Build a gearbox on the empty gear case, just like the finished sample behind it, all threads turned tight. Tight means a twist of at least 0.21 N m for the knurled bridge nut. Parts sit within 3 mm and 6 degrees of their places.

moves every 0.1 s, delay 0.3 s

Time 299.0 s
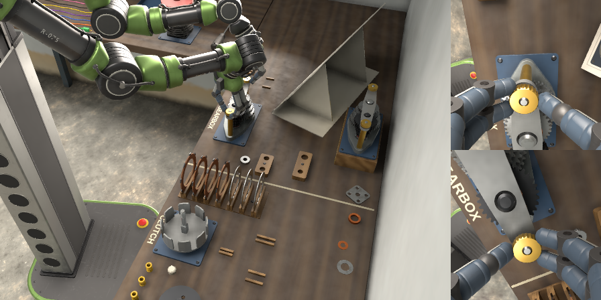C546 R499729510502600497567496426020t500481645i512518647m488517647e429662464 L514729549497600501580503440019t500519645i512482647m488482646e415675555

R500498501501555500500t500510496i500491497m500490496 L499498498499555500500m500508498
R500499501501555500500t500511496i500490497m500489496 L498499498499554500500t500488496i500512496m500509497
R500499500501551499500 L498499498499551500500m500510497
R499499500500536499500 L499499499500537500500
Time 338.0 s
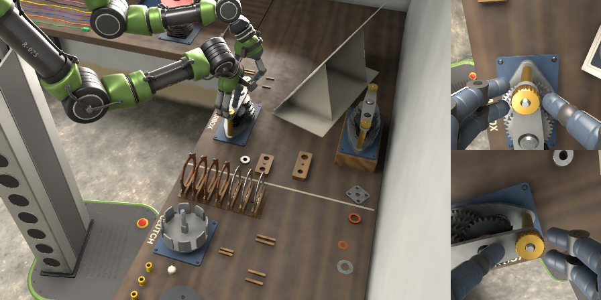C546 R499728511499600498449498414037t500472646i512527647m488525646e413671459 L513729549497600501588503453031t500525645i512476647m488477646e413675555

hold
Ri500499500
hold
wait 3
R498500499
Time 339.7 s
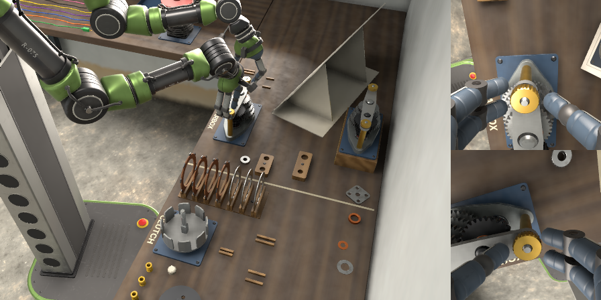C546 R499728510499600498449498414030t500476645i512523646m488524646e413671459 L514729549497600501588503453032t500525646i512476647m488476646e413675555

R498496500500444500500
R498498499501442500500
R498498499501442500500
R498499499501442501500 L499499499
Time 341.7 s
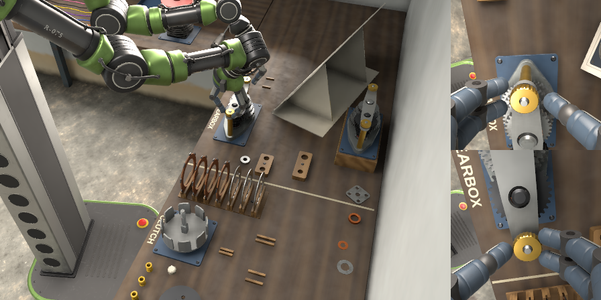C546 R499729510502600499592497460022t500480645i512520646m488519646e436656469 L514729549497600501588503453032t500525646i512476647m488476646e413675555

R499500499500502499500t500533480i500472487m500473487
Ri500473488
R500498499500504500500t500534479i500471486m500472485
R500498499501514500500t500534478i500470485m500470484
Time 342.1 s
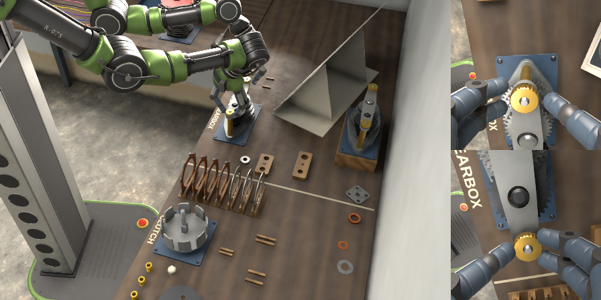C546 R499729510502600499591498459018t500482644i512518646m488517646e436656469 L514729549497600501588503453032t500525646i512476647m488476646e413675555

R500498499501524500500
R500498499501522500500i500470485m500471485
hold
R500498499
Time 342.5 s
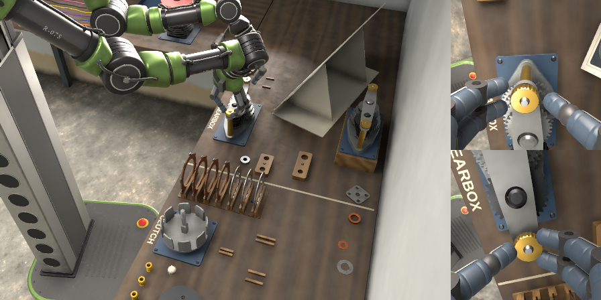C546 R499729510502600499587497451017t500483644i512518645m488516645e435657468 L514729549497600501588503453032t500525646i512476647m488476646e413675555

hold
hold
Rt500527486i500477490m500477490
Rt500510496i500492497m500492497
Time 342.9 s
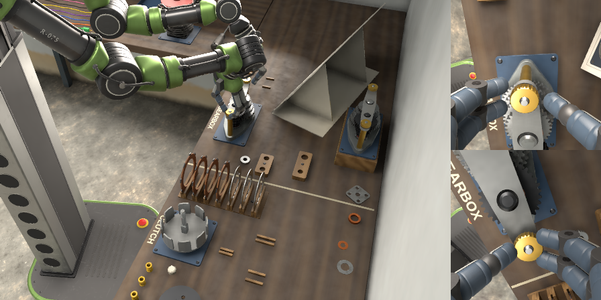C546 R499729510502600499579498439017t500483643i512518646m488517646e433659466 L514729549497600501588503453032t500525646i512476647m488476646e413675555

Rt500499500i500501500m500501500
Rt500498500i500502500m500502500
Rt500498500i500503500m500503500
Rt500498500i500503500
Rm500502500
Ri500501500
hold
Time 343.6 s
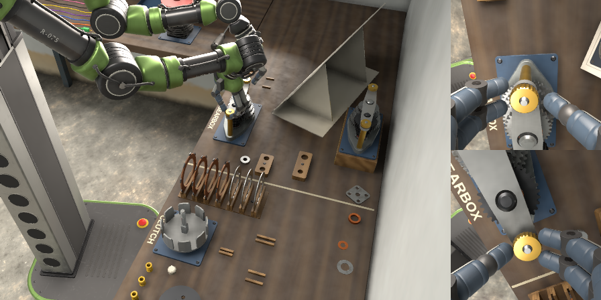C546 R499729510502600499578498438023t500480644i512520646m488519646e433659466 L514729549497600501588503453032t500525646i512476647m488476646e413675555

hold
R498494499t500491500i500508500m500510500 L499494499t500508500i500492500m500492501
R498488499t500489501i500510500m500511500 L499488499t500509500i500491500m500491501
R499479499t500490501m500510500 L498480500m500493500
R499474500500500499500 L496475502
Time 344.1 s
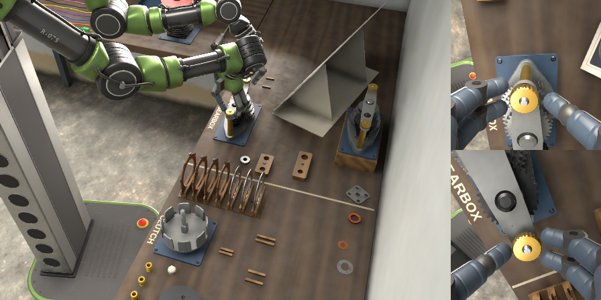C546 R499728510502600499578498438029t500477644i512524646m488523646e432659466 L514729549497600501588503453035t500527646i512474647m488474647e413675555

R499476500501500497500i500502501 L490472510
R498483499503500494500 L482473518m500499500
R497491499505500491500t500499500 L474474528
R497496498506500490500 L469476533
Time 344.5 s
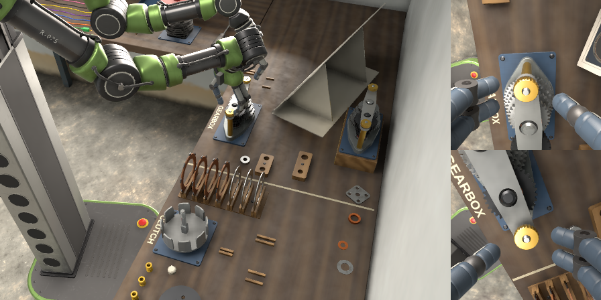C546 R499721510503600499578497438048t500467645i512532646m488532646e431660466 L513721550498600501588502453050t500534646i512467647m488468647e412675555

R498498499504500494500 L469480533
R499498499501500499500 L472484529
R500499500498500504500 L479489522
R501499500496500507500 L486492516
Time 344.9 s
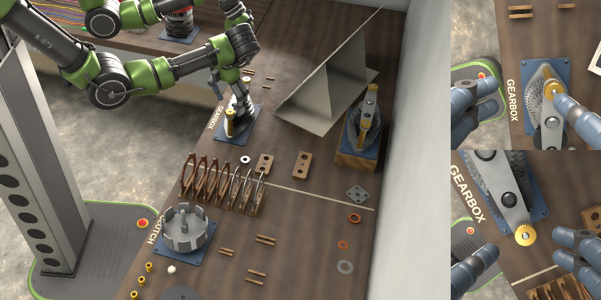C546 R499719510512599504578493437049t500466645i512533647m488532646e426664463 L505714559498600501588502453050t500534646i512467647m488467647e408676556

R500499500495500508500 L492496509
R500498500495500507500 L495498504
R499498499497500505500
hold
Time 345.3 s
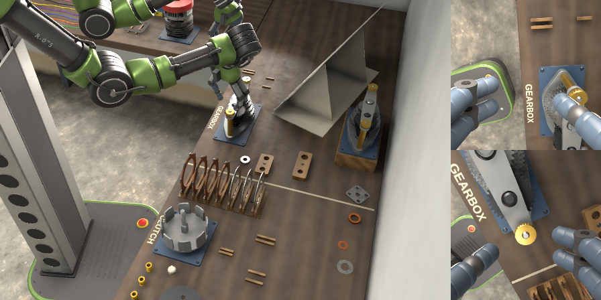C546 R499719510508600502578495437049t500466645i512533647m488532646e428663464 L499710567498600501588502453050t500534646i512467647m488467647e403677556

hold
hold
hold
R499500499501500498500
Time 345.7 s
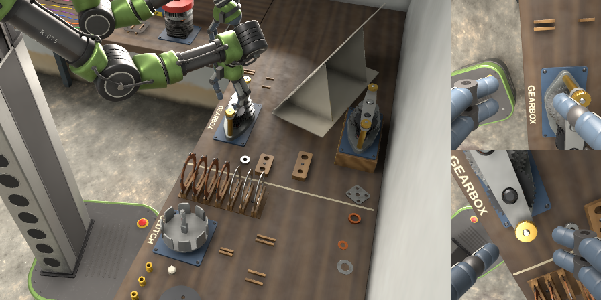C546 R499719510502600498578497438049t500466645i512533647m488532646e432660466 L498710567498600501588503453050t500534646i512467647m488467647e402677556

R498500499502500496500
R497500499504500494500
R495499498505501491500
R489497496507503489500
R481494494508505488500
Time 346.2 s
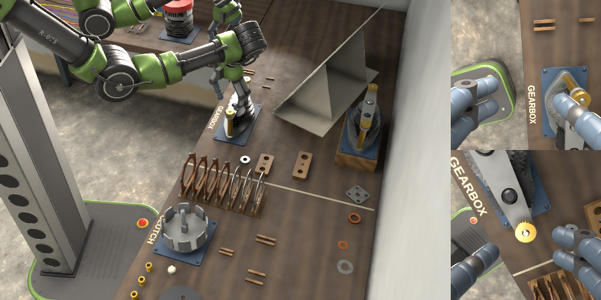C546 R499719510505600500578496438049t500466645i512533647m488532646e429662465 L498710567497600501588503453050t500534646i512467647m488467647e402677556

R468489490509508489500
R456485487508512492500
R449485485505514498500
R448487485502514504500
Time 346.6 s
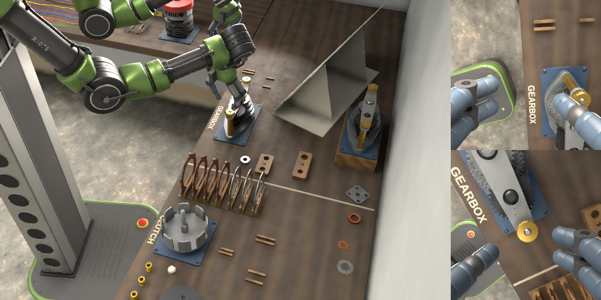C546 R495718509517598507575492434049t500466645i512533647m488532646e417669459 L498710567497600501588503453050t500534646i512467647m488467647e402677556

R458492488498512509500 L499499499
R469497492495509513500
R482501496493505513500
R491503498493502512500
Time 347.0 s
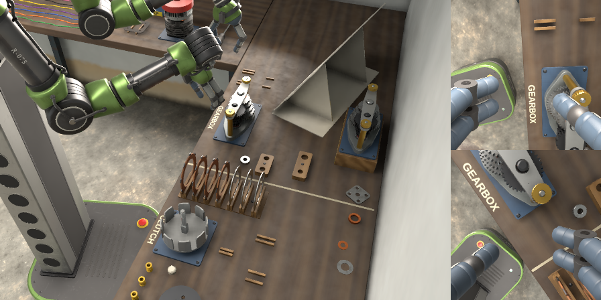C546 R479713504521597509564494423049t500466645i512533647m488532646e400675452 L498710567498600501588503453050t500534646i512467647m488467647e402677556

R496503499494501509500
R498501500495501507500
hold
hold
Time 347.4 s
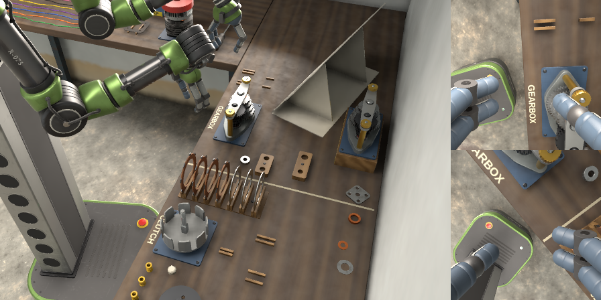C546 R473713503507600501559497420049t500466645i512533647m488532646e403674454 L498710567497600501588503453050t500534646i512467647m488467647e403677556

hold
hold
hold
hold
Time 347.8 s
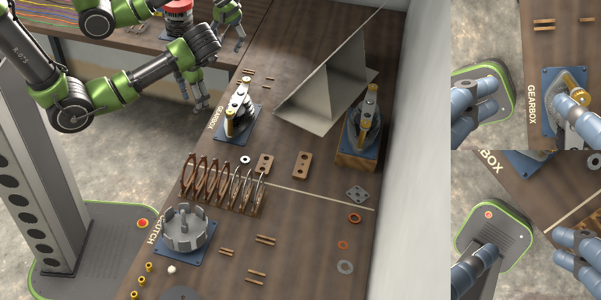C546 R473714503502600498559497419049t500466645i512533647m488532646e405674455 L498710567497600501588503453050t500534646i512467647m488467647e402677556

hold
hold
hold
hold
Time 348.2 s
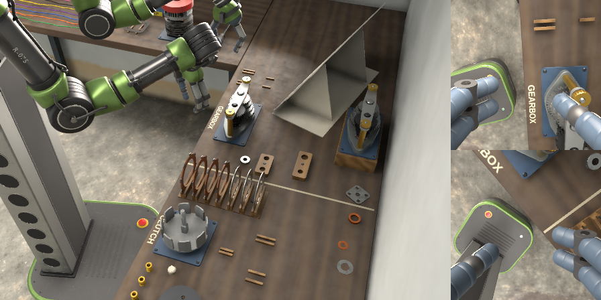C546 R473714503502600498559497419049t500466645i512533647m488532646e405674455 L498710567497600501588503453050t500534646i512467647m488467647e402677556

hold
hold
hold
hold
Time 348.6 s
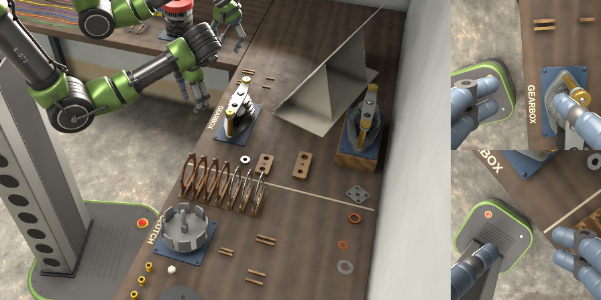C546 R473714503502600498559497419049t500466645i512533647m488532646e405674455 L498710567497600501588503453050t500534646i512467647m488467647e402677556

done
